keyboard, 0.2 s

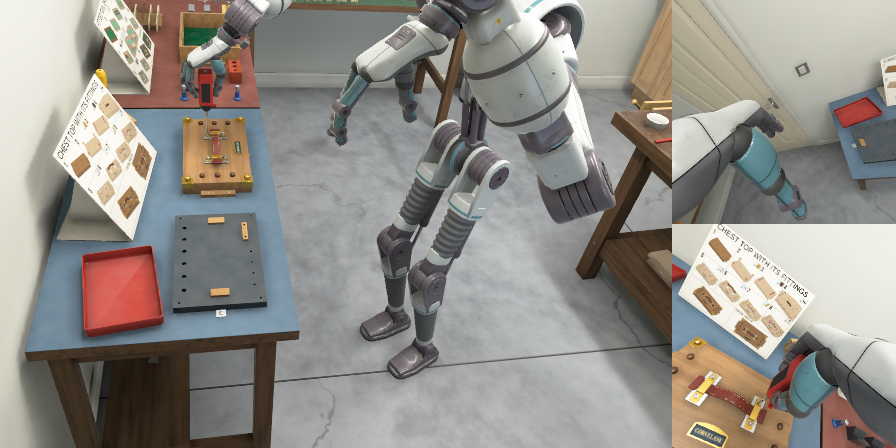R -308 897 1655, 1 100 0, -98 1 -19, 35, tips 22 29 153, 29 84 155, 6 85 154. L 113 492 859, 0 100 0, 86 0 51, 119, tips 21 14 152, 30 -130 154, 6 -130 154. Base. Camera 1906, 6 64 77, 99 -10 0

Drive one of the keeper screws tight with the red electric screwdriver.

R> f1 w1 x15
